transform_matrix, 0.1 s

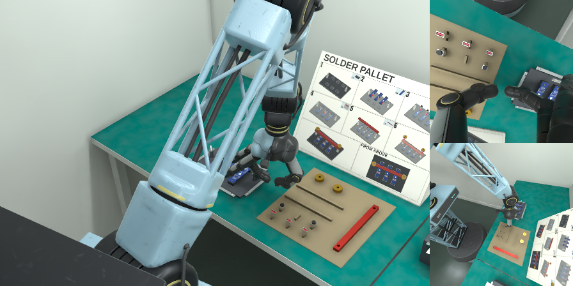R 656 59 61, -1 6 -100, -9 99 6, 10, tips 0 -18 158, 30 122 159, 0 16 160, -30 125 157. Camera -319 -404 1022, 67 43 -61, 50 -86 -6
matrix: -0.996 -0.091 -0.010 0.656 -0.091 0.994 0.064 0.059 0.004 0.064 -0.998 0.061; gripper: 0.010; thumb: 0.000 -0.018 0.158; index: 0.030 0.122 0.159; middle: 0.000 0.016 0.160; ring: -0.030 0.125 0.157

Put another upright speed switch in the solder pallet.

matrix: -0.885 -0.464 -0.040 0.640 -0.465 0.883 0.061 0.017 0.007 0.073 -0.997 0.061; gripper: 0.011; index: 0.030 0.126 0.156
